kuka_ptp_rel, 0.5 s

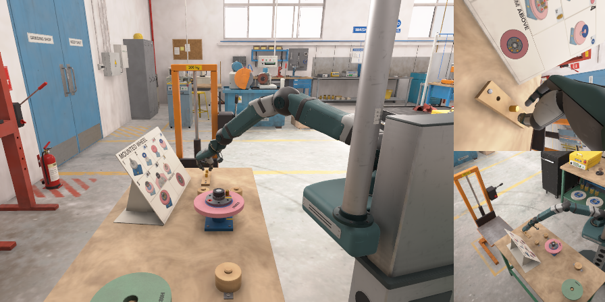R joints -30 64 62 8 -40, 726 381 58, 40 -21 -89, 48 88 1, 10, tips 15 29 124, 16 65 126, 7 43 74. Torso joints 657. Base. Camera -561 610 572, 92 -24 -31, -25 -97 0

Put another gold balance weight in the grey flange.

PTP_REL {A1 -0.10, A2 2.45, A3 -0.87, A4 -1.42, A5 -0.62}
GRIP(9.4)
